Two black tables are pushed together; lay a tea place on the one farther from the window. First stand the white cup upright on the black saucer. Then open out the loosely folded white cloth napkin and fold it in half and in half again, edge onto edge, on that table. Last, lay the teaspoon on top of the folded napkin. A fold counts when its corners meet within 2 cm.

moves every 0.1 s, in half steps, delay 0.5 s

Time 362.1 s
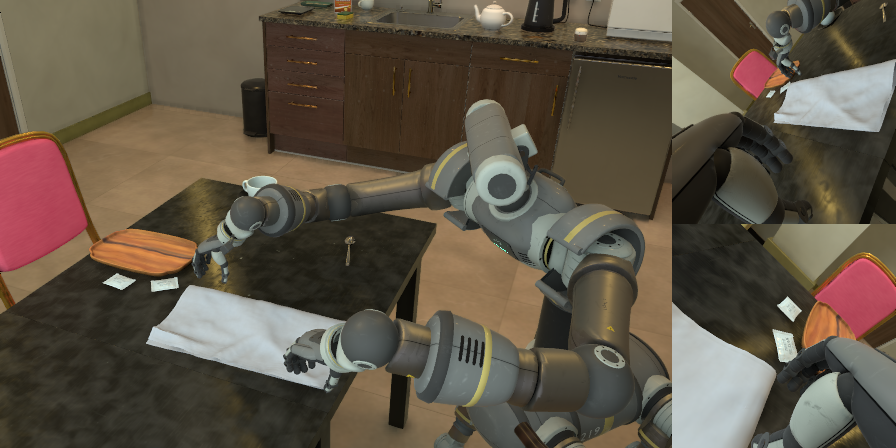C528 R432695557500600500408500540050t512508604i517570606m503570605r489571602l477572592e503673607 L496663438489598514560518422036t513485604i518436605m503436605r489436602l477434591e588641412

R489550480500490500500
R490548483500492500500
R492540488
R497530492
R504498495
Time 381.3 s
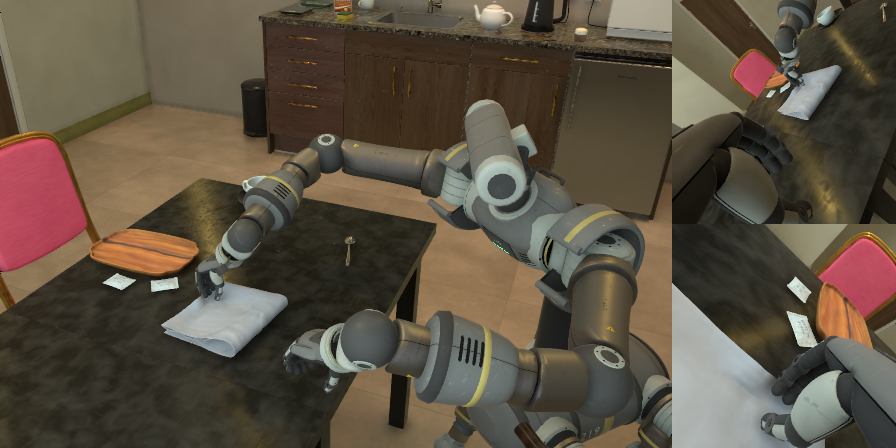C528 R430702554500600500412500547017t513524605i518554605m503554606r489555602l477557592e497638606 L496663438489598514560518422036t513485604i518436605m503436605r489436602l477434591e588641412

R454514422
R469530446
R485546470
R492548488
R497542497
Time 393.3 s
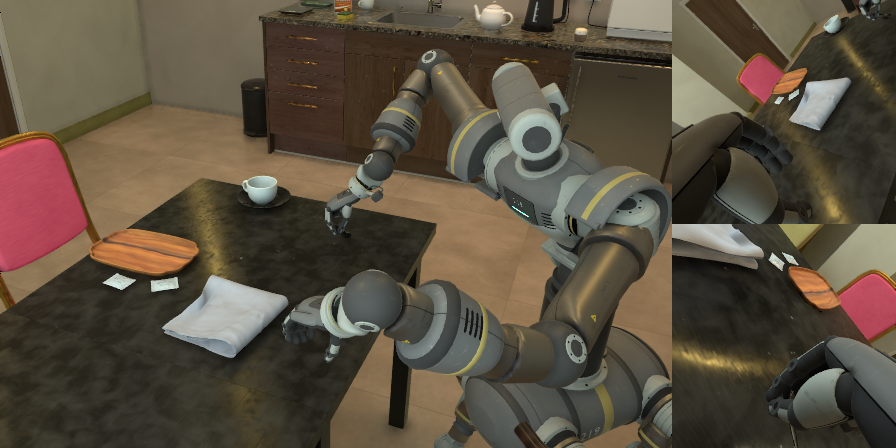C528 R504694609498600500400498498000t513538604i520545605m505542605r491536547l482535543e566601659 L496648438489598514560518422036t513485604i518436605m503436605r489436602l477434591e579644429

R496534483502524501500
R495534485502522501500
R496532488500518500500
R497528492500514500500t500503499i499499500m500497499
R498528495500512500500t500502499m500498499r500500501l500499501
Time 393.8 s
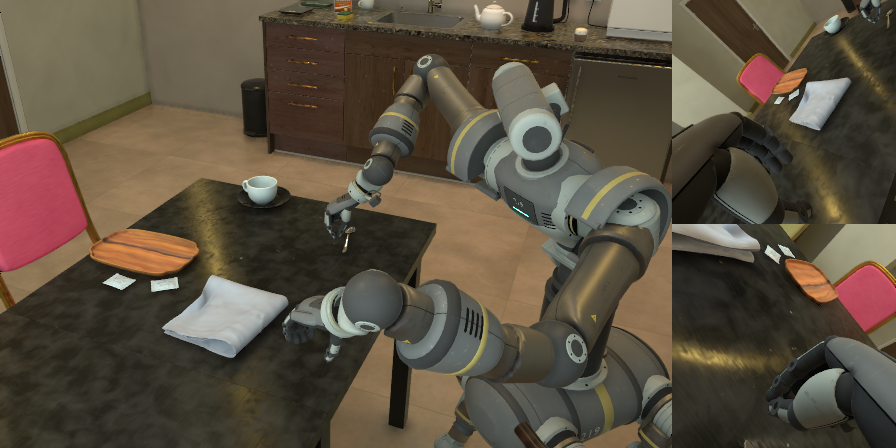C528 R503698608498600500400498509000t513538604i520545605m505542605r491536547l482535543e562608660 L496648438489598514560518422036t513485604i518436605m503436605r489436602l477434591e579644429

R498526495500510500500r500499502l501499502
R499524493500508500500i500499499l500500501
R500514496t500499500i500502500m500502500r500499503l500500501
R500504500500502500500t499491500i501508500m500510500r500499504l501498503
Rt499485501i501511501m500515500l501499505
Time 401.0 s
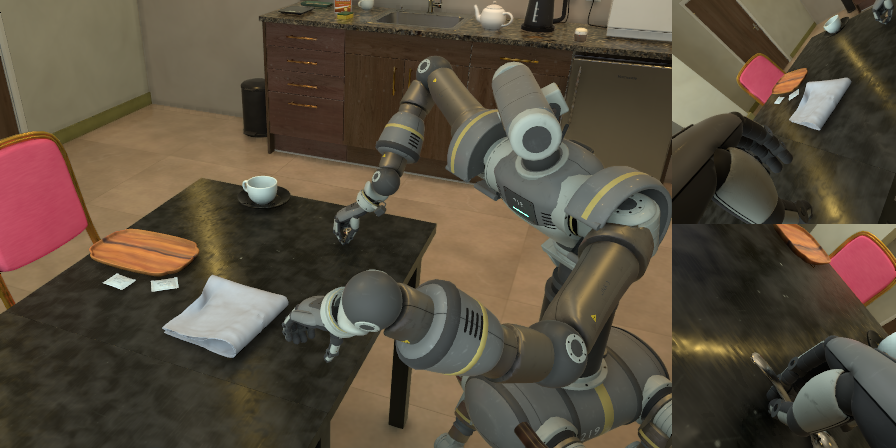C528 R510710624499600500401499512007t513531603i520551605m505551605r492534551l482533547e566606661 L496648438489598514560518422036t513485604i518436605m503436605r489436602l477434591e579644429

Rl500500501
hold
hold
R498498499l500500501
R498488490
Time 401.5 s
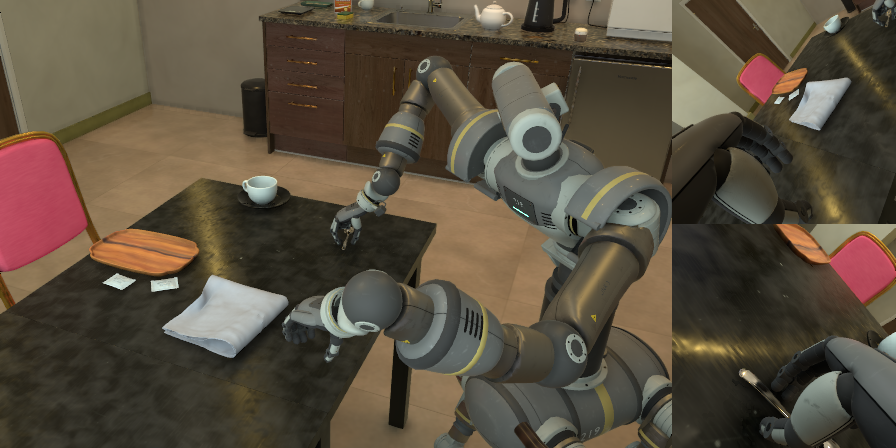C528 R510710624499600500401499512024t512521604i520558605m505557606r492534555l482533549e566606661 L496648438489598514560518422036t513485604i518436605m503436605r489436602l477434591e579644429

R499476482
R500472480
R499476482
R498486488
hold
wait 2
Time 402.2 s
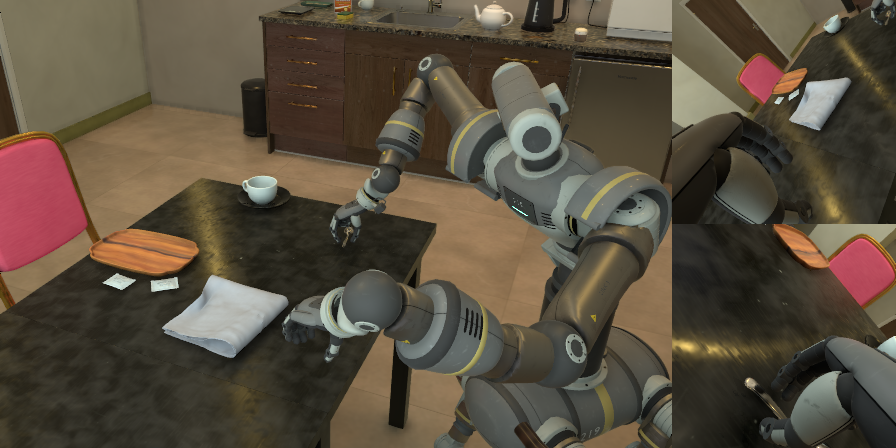C528 R510706621499600500401499512024t512521604i520558605m505557606r492534556l482533550e567604660 L496648438489598514560518422036t513485604i518436605m503436605r489436602l477434591e579644429

Rt500499500i500502500m500500499
Rt500493502i499509502m500492494
Rt500482502i497520502m499484481
Rt500474499i496526499m500483469
Rt501477497i495521496m501490468
Rt501485497i496511497m501496478
Rm500499491
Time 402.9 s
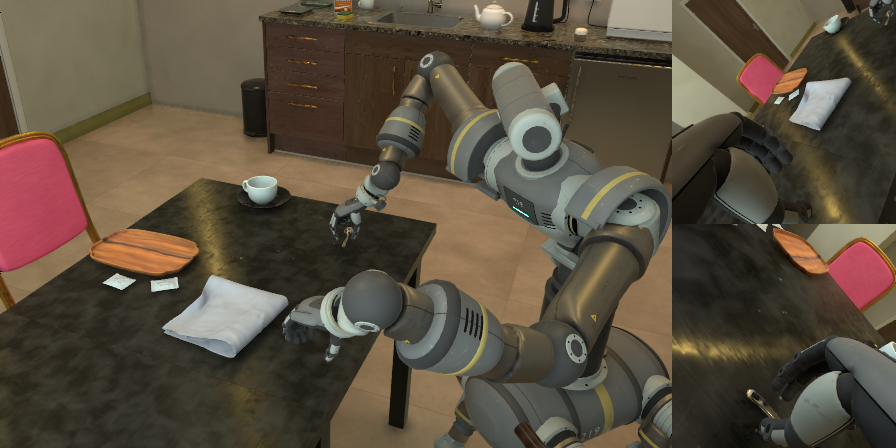C528 R509704619499600500401499512029t512516606i519564607m505552601r492534556l482533550e567603660 L496648438489598514560518422036t513485604i518436605m503436605r489436602l477434591e579644429

Rm500499496
hold
Rt500508501i500497501
R500502500t500510498i500494501
R500504500t499512493i499491498
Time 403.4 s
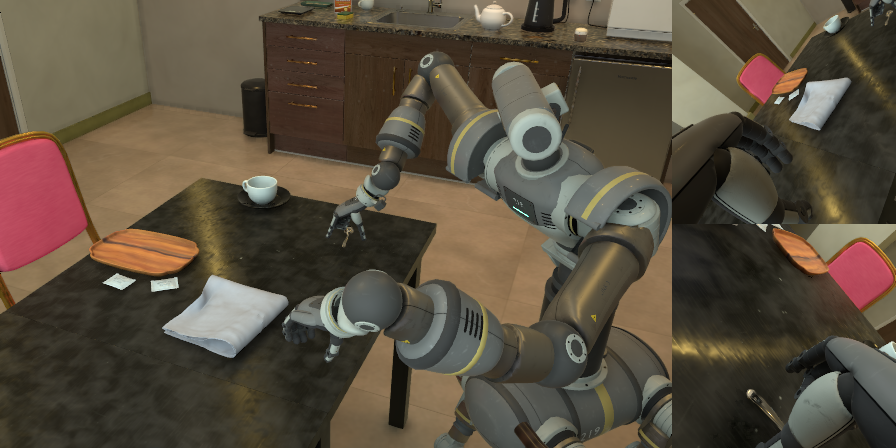C528 R509704619499600500401499512060t513490603i513588604m505537564r492534556l482533550e567603660 L496648438489598514560518422036t513485604i518436605m503436605r489436602l477434591e579644429

Rt499510489i499490493
R500502500t500510489i500491489
R500504500t501510493i500491489
Rt501510496i501491493
R498502499t501510498i501491497
R500502500t501510500i501490500
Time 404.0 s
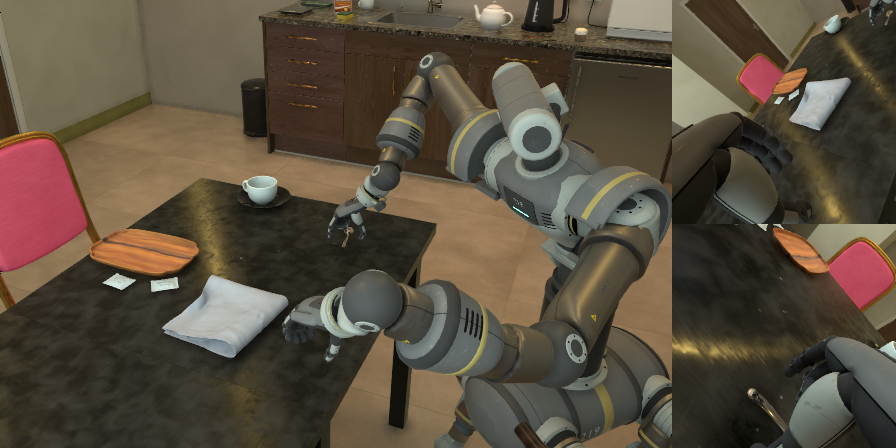C528 R509704619499600500401499512041t512504598i512577602m505537563r492534556l482533550e567604660 L496648438489598514560518422036t513485604i518436605m503436605r489436602l477434591e579644429

R500504500t501505500i501494500
R500504500t500499500i500499499m500500499r500500499l500500499
Rt499493500i500499500r499500500l500499500
R500502500t499497500i500496500
R500504500t500503500
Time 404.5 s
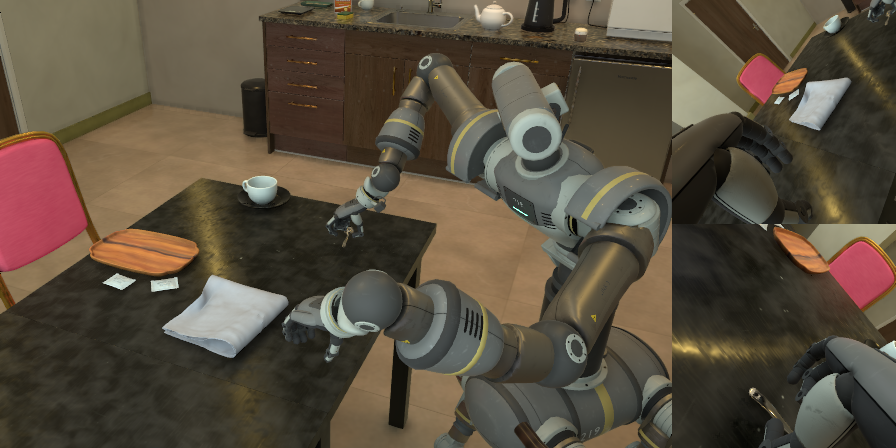C528 R509705619499600500401499512018t514519590i514562592m505537563r492534556l482533550e566604660 L496648438489598514560518422036t513485604i518436605m503436605r489436602l477434591e579644429

hold
R500502500499500497500t501504500m500500501l501500500
R500502500t500501499i500498499
R500504500t500503498i501495498m500500498r500500498l501501498
R500504500t500501500i500500501m501500500r501500500l500501500
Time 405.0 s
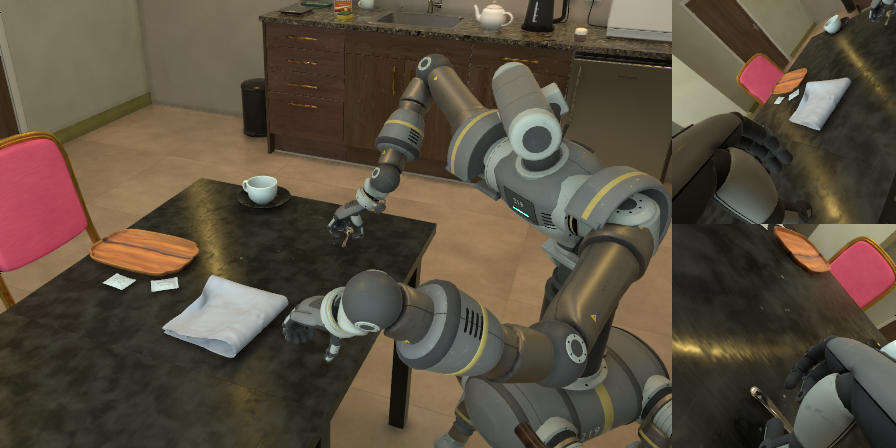C528 R509706619499600500401499512015t514519591i514557591m505537562r491534555l482532550e566605660 L496648438489598514560518422036t513485604i518436605m503436605r489436602l477434591e579644429

Rt500501500i500499500m500500501
R500502500t500500501i499502501m500500501r500500501l500500501
R500504500
hold
Ri500501500
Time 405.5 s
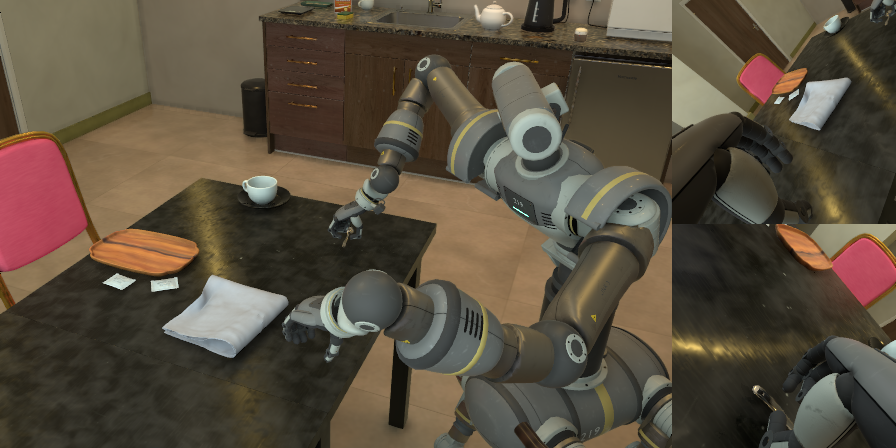C528 R509707620500600500401500512010t514523590i515554591m506536562r492534555l482533549e565605660 L496648438489598514560518422036t513485604i518436605m503436605r489436602l477434591e579644429

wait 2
R502502516t500501500i500499500
R503504534499502502500t501504499i501496499m500500499r500500499l500500499
R503504540501504503500t500501500i500499500m499500500r501500500l500499500
R503506538502504501500t500503499i500498499m500500499r500500499l500500499
R503510534500504500500t500499501i499501501m500500501r500500501l500500501
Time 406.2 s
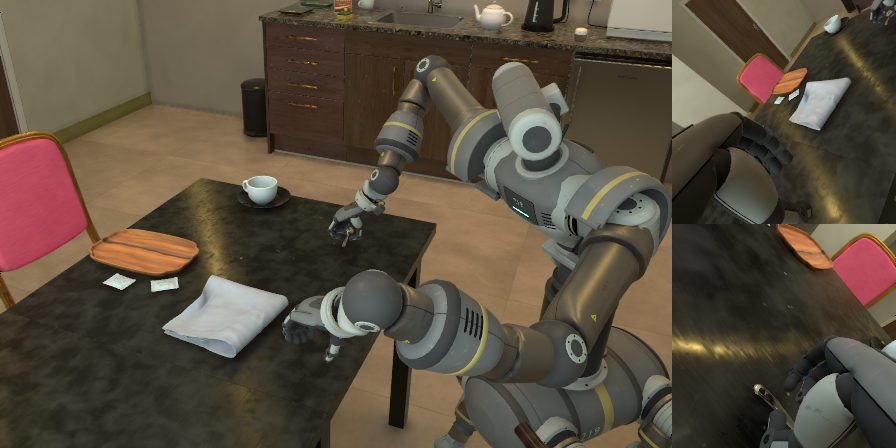C528 R509707620500600500401500512011t514523590i514556591m505537562r492534555l482533550e565606660 L496648438489598514560518422036t513485604i518436605m503436605r489436602l477434591e579644429

R502512527
R500516515
R500520504t500499500
R500514500
Rl500500499
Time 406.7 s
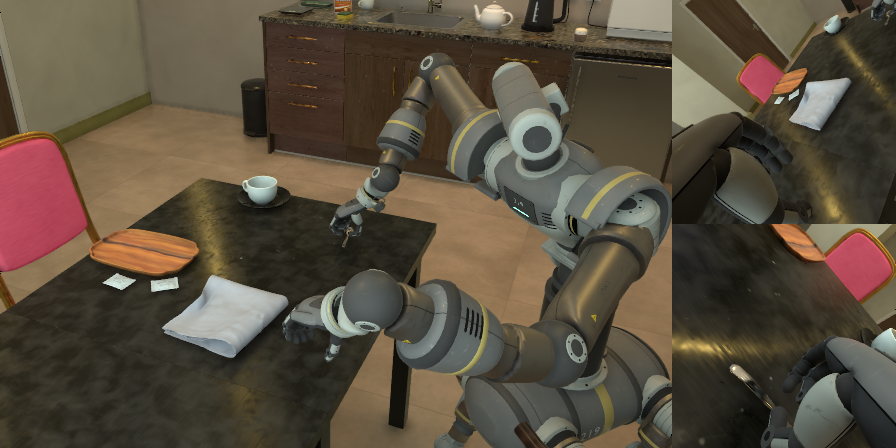C528 R510709628499600500401499515007t514526590i515554591m505536561r492534555l482533550e568604661 L496648438489598514560518422036t513485604i518436605m503436605r489436602l477434591e579644429

R500500500
hold
hold
hold
R500502500
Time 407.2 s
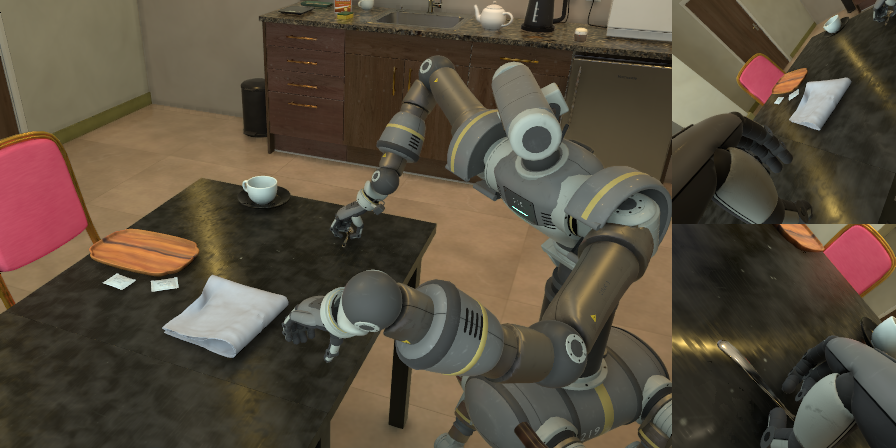C528 R510712631499600500401499515009t514524591i514555592m505536562r492534556l482533550e568606661 L496648438489598514560518422036t513485604i518436605m503436605r489436602l477434591e579644429

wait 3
R500502500
hold
R500500500t500502500i500498500
Rt500505500i501494500
hold
Ri501494500
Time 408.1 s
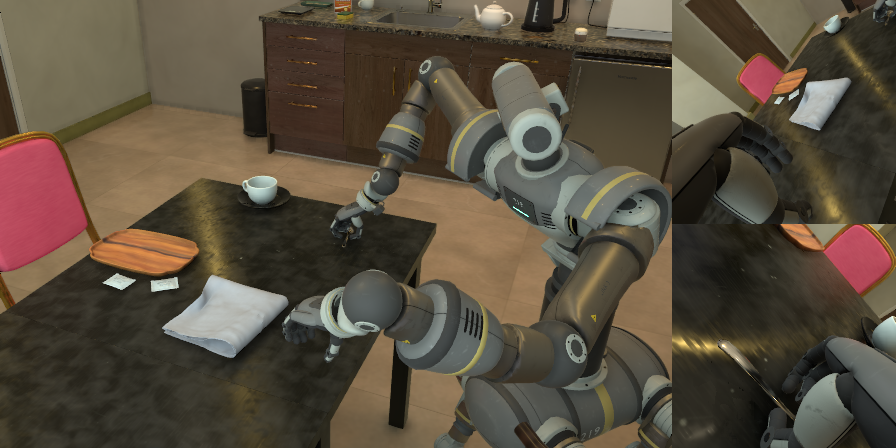C528 R510713631499600500401499515009t514524591i514555592m505536562r492534556l482533550e567606661 L496648438489598514560518422036t513485604i518436605m503436605r489436602l477434591e579644429

Ri500494500
Rt500501500i500494500
Rt500503500i500495499
Rt500504500
Rt500500499i500499499
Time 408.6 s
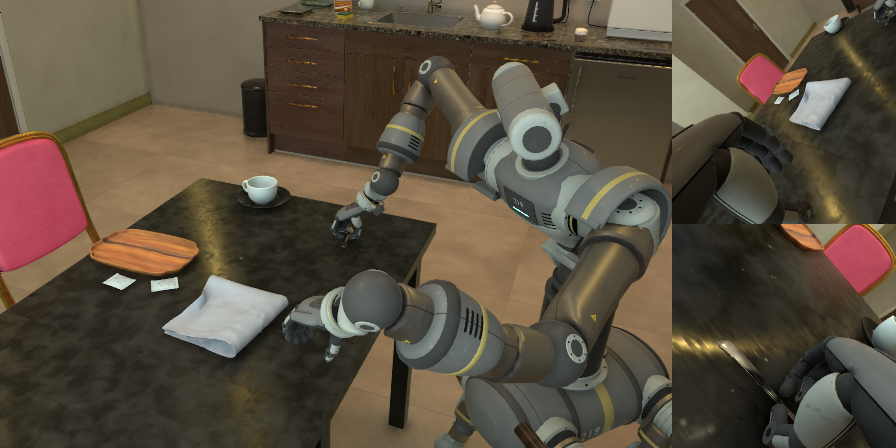C528 R510713631499600500401499515001t514529591i515549592m505536562r492534556l482533550e567606661 L496648438489598514560518422036t513485604i518436605m503436605r489436602l477434591e579644429

R500502500t501502498i501496497m500500499r500500499
Rt501505497i501493496m500500497r500500497l501500498
R500500500t501506497
Rt501507497m500500497r500500497
Rm500500497l501500498
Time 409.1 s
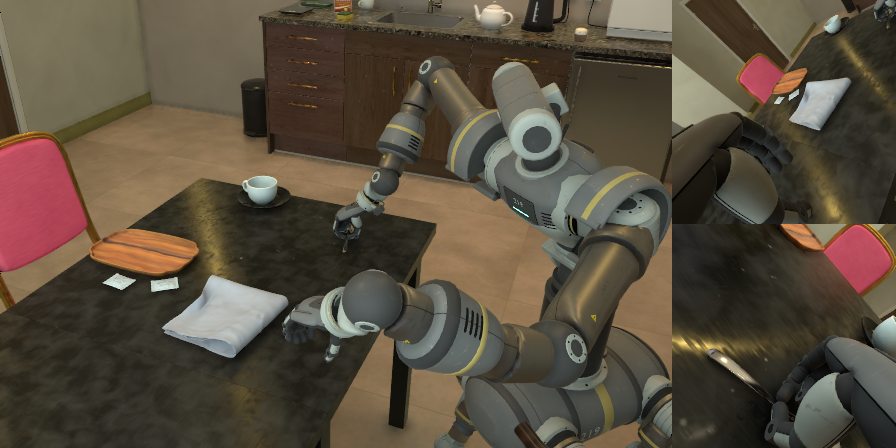C528 R510713631499600500401499515000t514530591i516544593m505536562r492534556l482533550e567606661 L496648438489598514560518422036t513485604i518436605m503436605r489436602l477434591e579644429

R500502500r500500498
Rm500500497r500500498l500500498
hold
Rm500500497r500500498l500500498
hold
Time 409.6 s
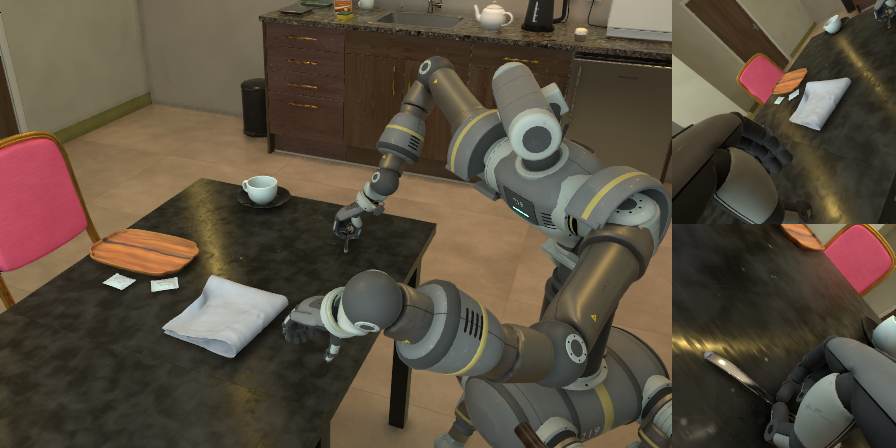C528 R510713631499600500401499515000t514529591i516543592m505537558r492534552l483533547e567606661 L496648438489598514560518422036t513485604i518436605m503436605r489436602l477434591e579644429

hold
R500494500m500501499r500501498l500501499
R500488500
R500484500
R500484500
R500484500m500500499r499501499l500501499
R500484500
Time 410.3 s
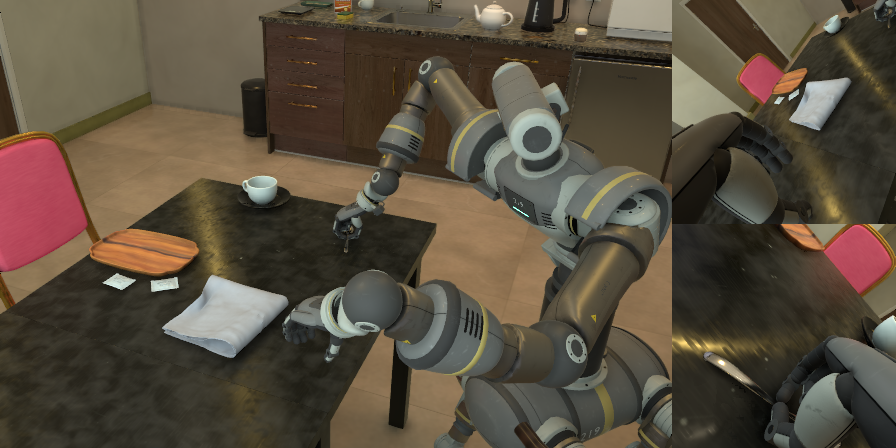C528 R510712631499600500401499515000t514530591i516543592m505537554r492534548l482534544e568606661 L496648438489598514560518422036t513485604i518436605m503436605r489436602l477434591e579644429

R497480497
R494478493500498500500
R488472488500494500500
R482466482500490500500
R482466482502490501500
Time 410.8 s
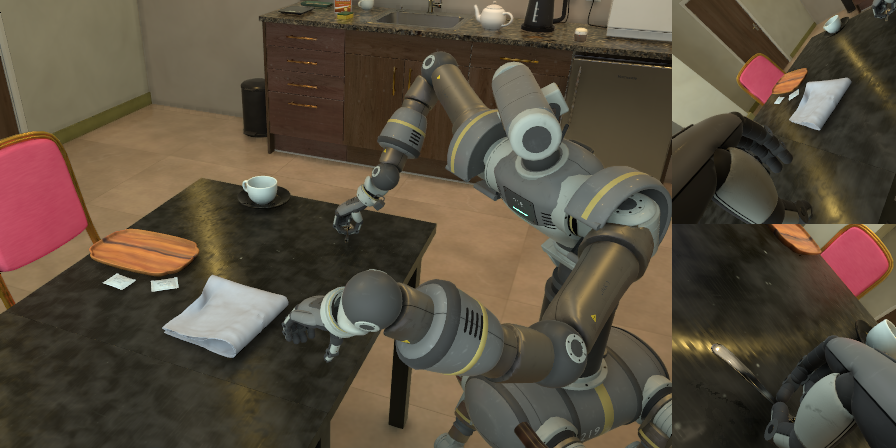C528 R510708631499600500401499515000t514530591i516543592m505538552r491535547l482535543e570602660 L496648438489598514560518422036t513485604i518436605m503436605r489436602l477434591e579644429

R485472485500492500500
R490484492
hold
hold
hold
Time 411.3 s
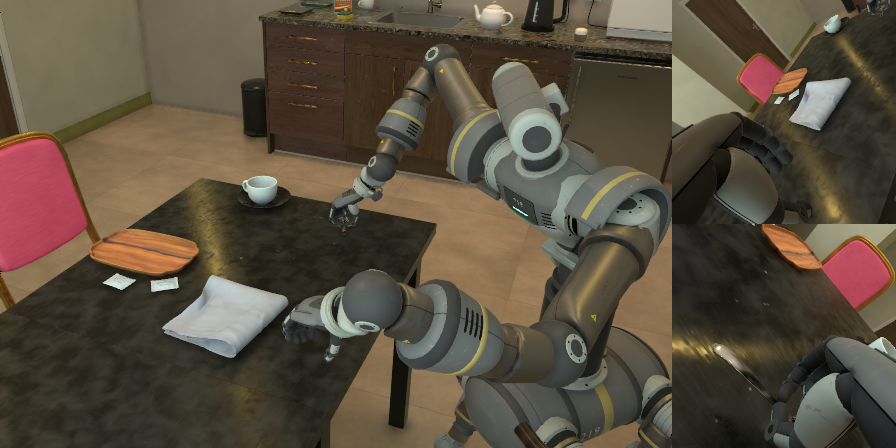C528 R507700628499600501400499509000t514530591i516543592m505538552r491535547l482535543e570597658 L496648438489598514560518422036t513485604i518436605m503436605r489436602l477434591e579644429

R489494485502492501500
R477488467504482502500
R464482450504474500500
R455478438503470499500
R451476432503466499500
R451476430504466502500
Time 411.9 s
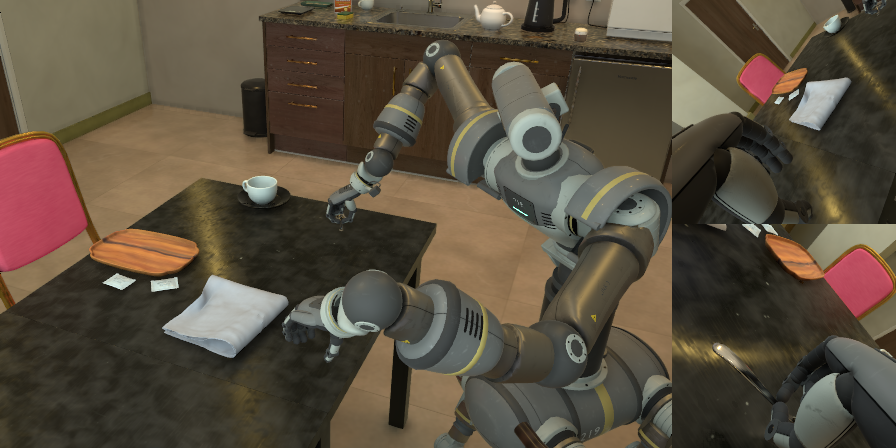C528 R504698625499600501400499505000t514530591i516543592m505538552r491535547l482535543e569595657 L496648438489598514560518422036t513485604i518436605m503436605r489436602l477434591e579644429

R450480429504466502500
R447484426504466502500
R443488424503466503500
R444492422501466503500e431496454
R444494422501468503500
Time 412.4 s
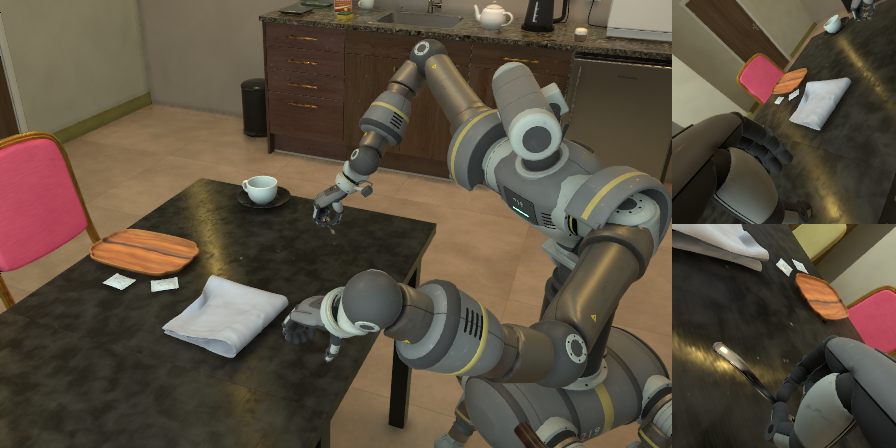C528 R492692609498600504403499476000t514530591i516543592m505538552r491535547l482535543e556594653 L496648438489598514560518422036t513485604i518436605m503436605r489436602l477434591e579644429

R444498422503468503500
R444500422501468503500
R444500422501470503500
R446500423501470503500
R446500423501468503500
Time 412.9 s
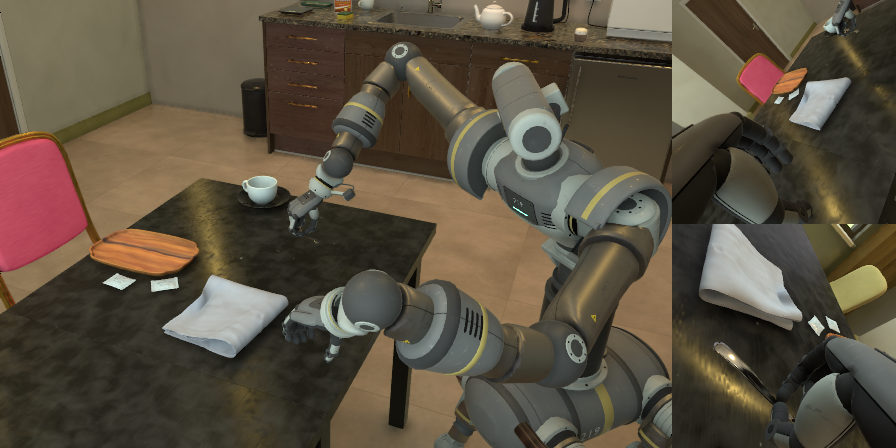C528 R477689588495600506415499447000t514530591i516543592m505538552r491535547l482535543e538593641 L496647438489598514560518422036t513485604i518436605m503436605r489436602l477434591e579643429

R444500422501468503500
R446500423501470503500e462502393
R453498431501472503500e470522433
R459500442501476503500e476534470
R460500446501478503500e476544485
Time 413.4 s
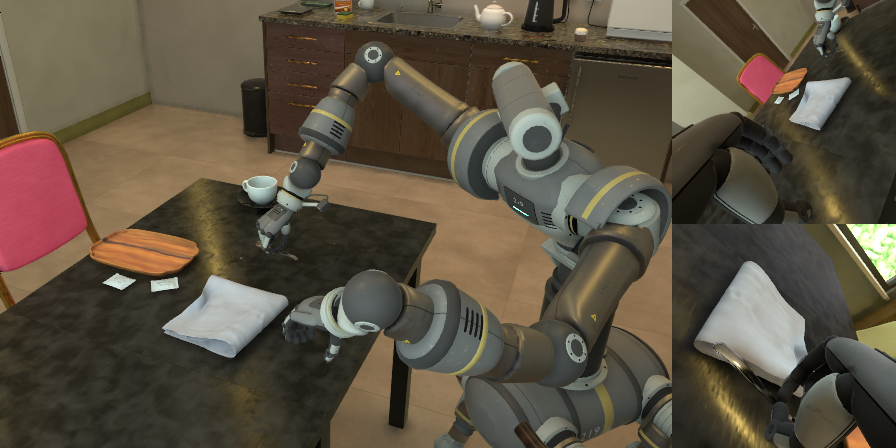C528 R461689566491599506435499424000t514530591i516543592m505537552r491535547l482535543e520588614 L496648438489598514560518422036t513485604i518436605m503436605r489436602l477434591e579644429

R454510439501476503500e470560483
R449520435501474503500e468572478
R458526445502478501500e474576480
R469532459501484503500e478578484
R475544466501486503500e482582486
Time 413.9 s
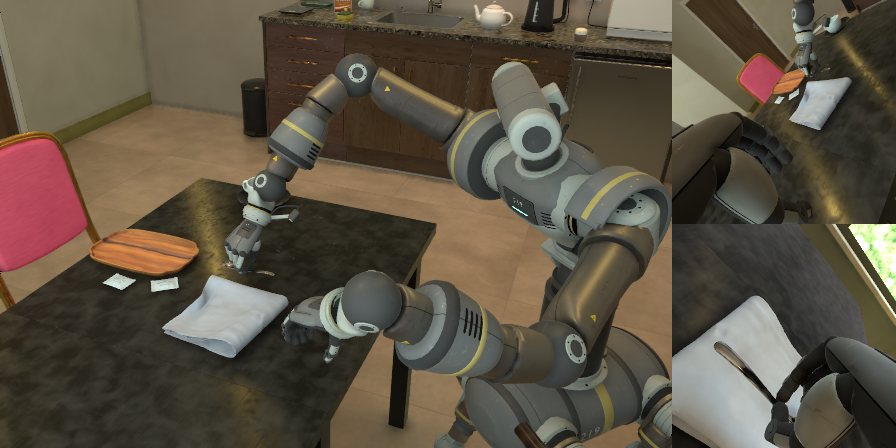C528 R448689548488599505457499410000t514530591i516543592m505538552r491535547l482535543e511594596 L496647438489598514560518422036t513485604i518436605m503436605r489436602l477434591e579643429

R477552471500488500500e485584485
R483546480500492500500e491568490
R492530488499496502500e497546497
R497522497e501534498
R500526500e501528498
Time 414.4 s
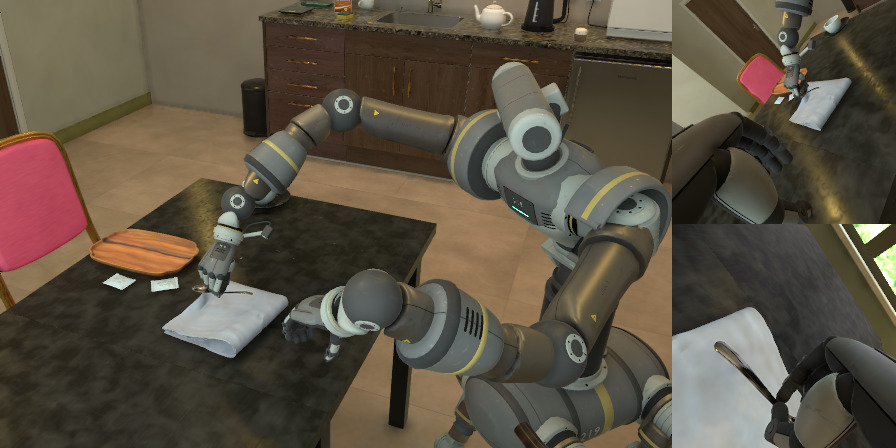C528 R438696535486599504474500404000t514530591i516543592m505537552r491535547l482535543e504615590 L496647438489598514560518422036t513485604i518436605m503436605r489436602l477434591e579643429

R500530500e499524497
R498524499e498520499
R501510498
hold
R500498500
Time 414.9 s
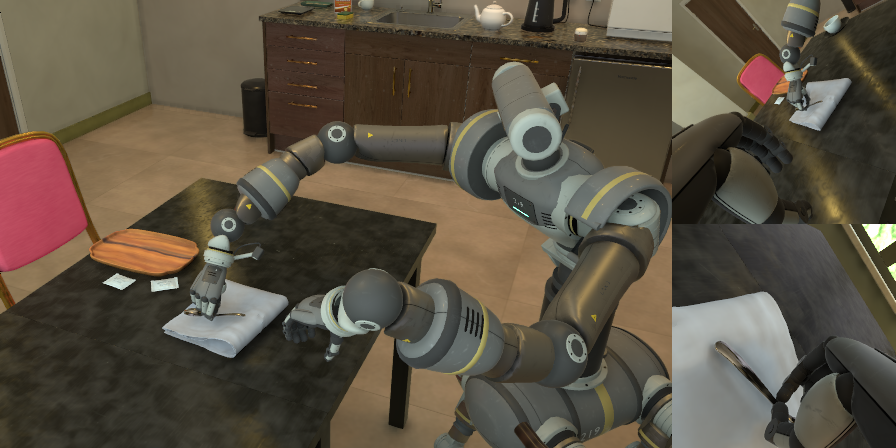C528 R435706531486599503479500402000t514530591i516543592m505537552r491535547l482535543e503628588 L496647438489598514560518422036t513485604i518436605m503436605r489436602l477434591e579643429

hold
hold
hold
R500502500
R500506500t501505497i501496497r500501500
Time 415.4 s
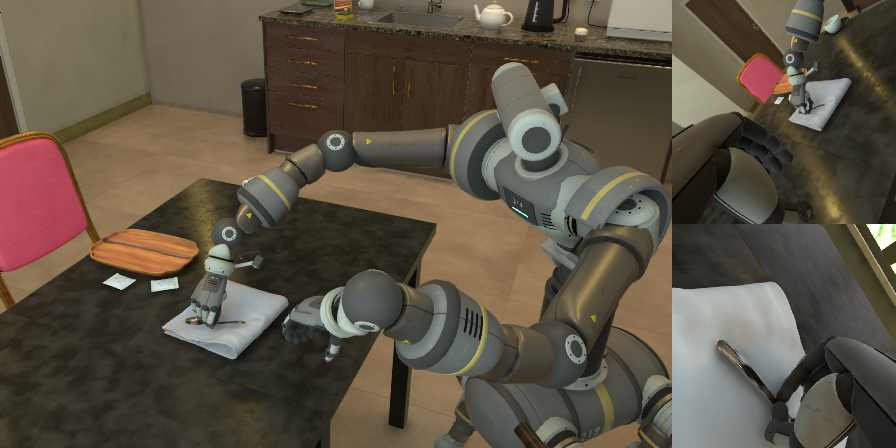C528 R435710531486599503479500402000t514530591i516543592m505537552r491535547l482535543e503631588 L496647438489598514560518422036t513485604i518436605m503436605r489436602l477434591e579644429

Rt500502499i500499499
Rt500499500i500501500r500499500
Rr500499500
Rt500498500
Rt500496500i499506500m500499504r500500503l500500502
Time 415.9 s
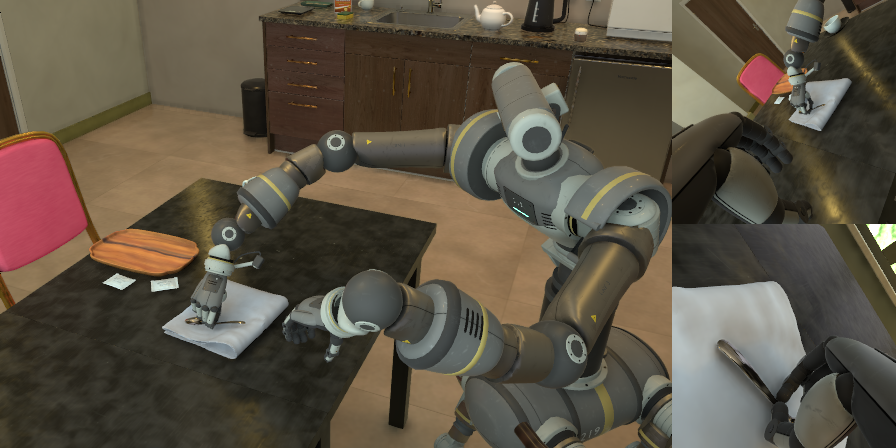C528 R435711531486599503479500402000t514530591i516543592m505538552r491535547l482535543e503631588 L496648438489598514560518422036t513485604i518436605m503436605r489436602l477434591e579644429

Rt500494500i499509500m500500505r500499503l500499503
Rt500492500i499510500m500500505r500499506l500498505
Rt500495500m500500505
Rt500499500m500500505l500500502
Rt500502500m500500504r500500502l501500501
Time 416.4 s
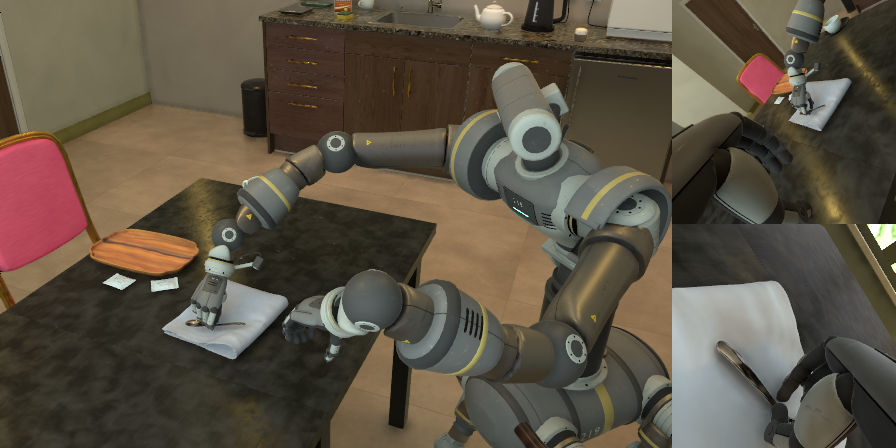C528 R435711531486599503479500402003t514527591i515547592m505537555r492535549l482535544e503632588 L496648438489598514560518422036t513485604i518436605m503436605r489436602l477434591e579644429

Rr500500502l501500501
hold
Rl500500501
Rl500500501
hold
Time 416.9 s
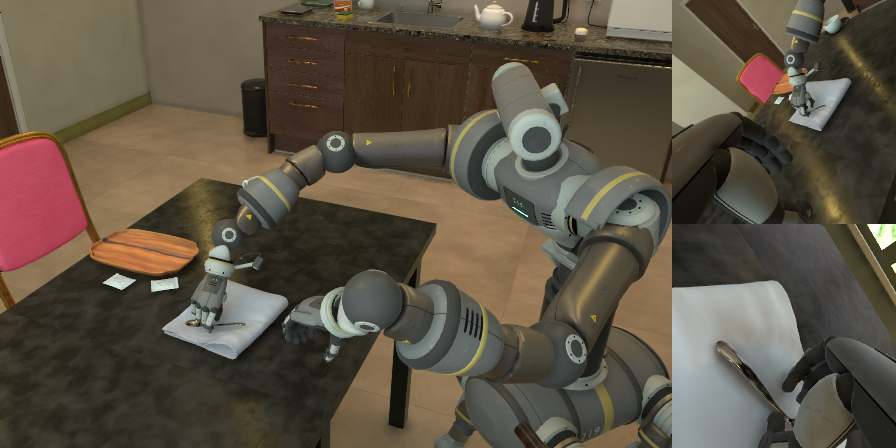C528 R435711531486599503479500402011t514523591i515556592m505537562r492534555l482533549e503632588 L496648438489598514560518422036t513485604i518436605m503436605r489436602l477434591e579644429

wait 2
R501498498
R500484500
R500468500
R500458500
R502456501
R502446501
R506436502t500498500i500501499
R521434507499502497500t499495500i499505499e511446531
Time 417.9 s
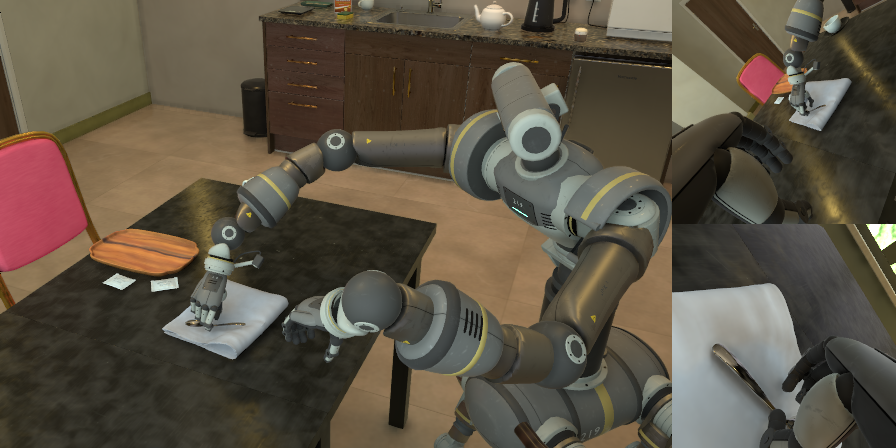C528 R435707531486599503479500402010t514523591i515556592m505537562r492534555l482533550e503629589 L496648438489598514560518422036t513485604i518436605m503436605r489436602l477434591e579644429

R540440513498504495500t499492500i499508500e515442543
R556450517499506493500t498490501i498510500e519438547
R566460519499506493500t499489501i499511501
R568464520499506493500t499489505i499511505
R569464520498506490500t500489509i500511509
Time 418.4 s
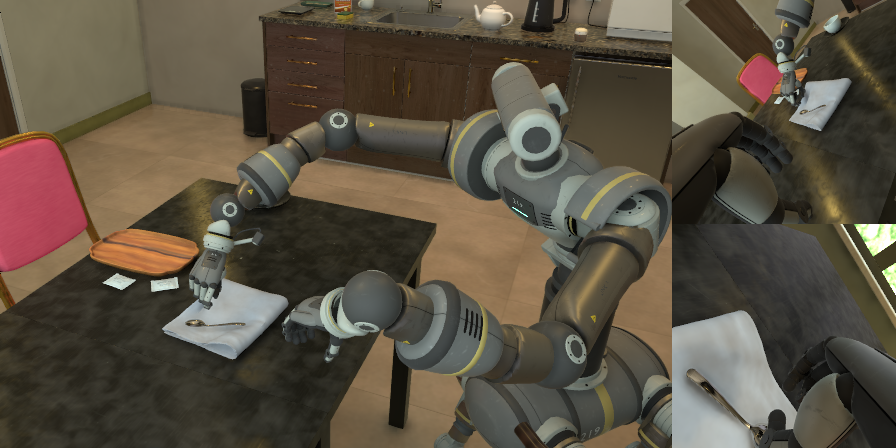C528 R439690531487599503478500403015t514520591i514559591m505537562r492534555l482533550e504616593 L496647438489598514560518422036t513485604i518436605m503436605r489436602l477434591e579644429

R569462520498506490500t500489511i500511511
R568464520499506493500t503489508i500509508
R566464519499506493500t501491504i500508503
R562466517499506493500t500493500i501506499
R547476513499504493500t498496499
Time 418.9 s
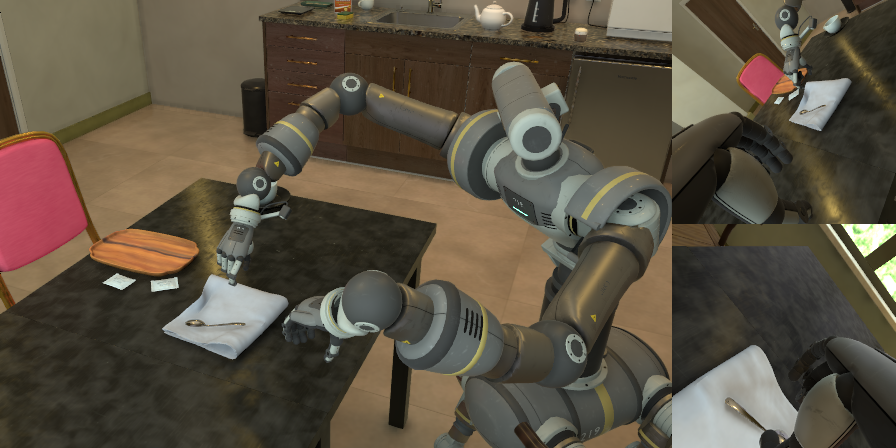C528 R455680536493600502472500404038t512505596i513575597m505537562r492534555l482533550e511599606 L496648438489598514560518422036t513485604i518436605m503436605r489436602l477434591e579644429

R527486507t499497499
R511496505i500502499
hold
R500498500
hold
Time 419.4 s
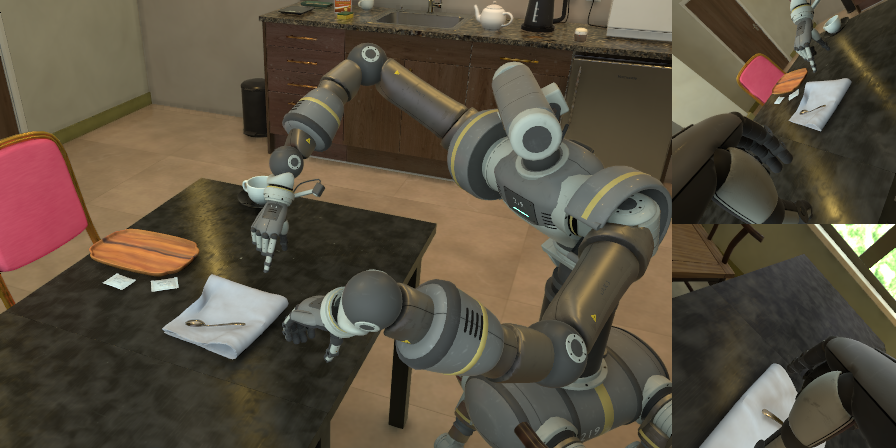C528 R473671541500600500467500406058t513491604i513586605m505537562r492534555l482533550e521586614 L496647438489598514560518422036t513485604i518436605m503436605r489436602l477434591e579644429

hold
hold
R498500499
hold
hold
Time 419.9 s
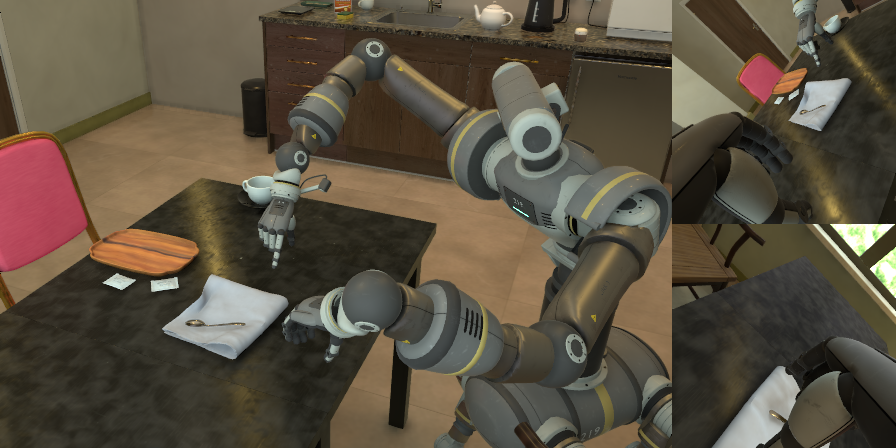C528 R474670541500600500467500406059t513489603i513585605m505537562r492534555l482533550e522585615 L496648438489598514560518422036t513485604i518436605m503436605r489436602l477434591e579644429

hold
hold
hold
hold
hold
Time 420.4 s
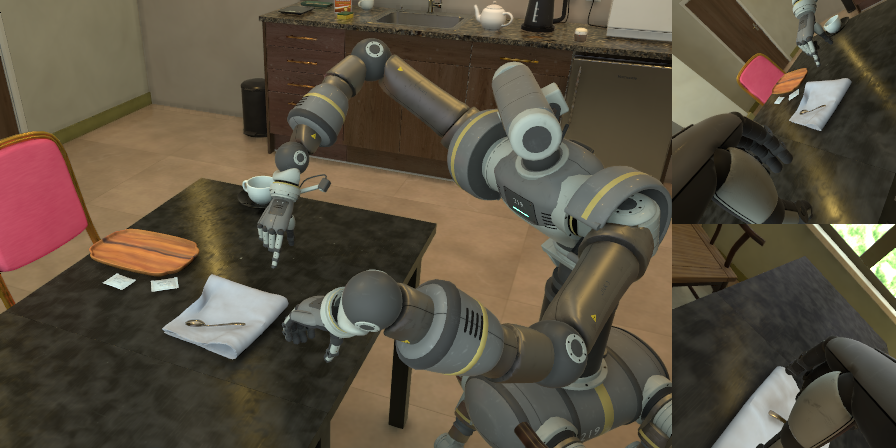C528 R474670541500600500467500406059t513489603i513585605m505537562r492534555l482533550e522585614 L496648438489598514560518422036t513485604i518436605m503436605r489436602l477434591e579644429

hold
hold
hold
hold
hold
